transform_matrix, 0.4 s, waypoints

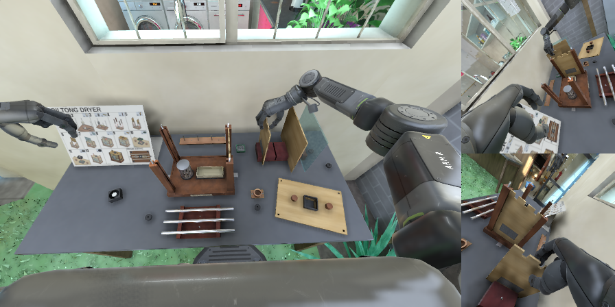R 569 -172 211, 0 13 -99, -1 99 13, 26, tips 15 26 124, 23 68 126, 6 67 125, -10 40 66, -21 39 59. L 379 449 373, 12 -17 -98, -56 80 -20, 40, tips 15 -19 124, 24 -74 126, 6 -74 125, -10 -40 66, -22 -39 60. Base. Head -2 54. Camera 67 -1 712, 58 -2 -81, -3 -100 0
right matrix: -1.000 -0.006 -0.004 0.569 -0.006 0.991 0.132 -0.172 0.003 0.132 -0.991 0.211; gripper: 0.026; thumb: 0.015 0.026 0.124; index: 0.023 0.068 0.126; middle: 0.006 0.067 0.125; ring: -0.010 0.040 0.066; little: -0.021 0.039 0.059
left matrix: -0.818 -0.563 0.118 0.379 -0.575 0.801 -0.166 0.449 -0.001 -0.204 -0.979 0.373; gripper: 0.040; thumb: 0.015 -0.019 0.124; index: 0.024 -0.074 0.126; middle: 0.006 -0.074 0.125; ring: -0.010 -0.040 0.066; little: -0.022 -0.039 0.060
base: 0.000 0.000 0.000
head: -0.034 0.941

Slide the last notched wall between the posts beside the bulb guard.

right matrix: -1.000 -0.006 -0.003 0.569 -0.006 0.991 0.132 -0.173 0.002 0.132 -0.991 0.210; gripper: 0.020; thumb: 0.015 0.030 0.124; index: 0.023 0.063 0.126; middle: 0.006 0.063 0.125; ring: -0.010 0.040 0.065
left thumb: 0.015 -0.020 0.124; little: -0.021 -0.039 0.060
head: -0.035 0.941
